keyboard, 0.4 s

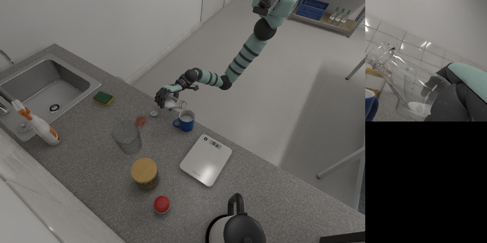R -79 755 618, -37 57 -73, -59 -75 -30, 39, tips 19 12 123, 23 71 124, 5 61 129, -13 68 121, -35 78 109. Base. Camera 1758, 1 82 57, 100 -1 0

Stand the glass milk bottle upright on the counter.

> a11 r19 w9 k8 l10 x15
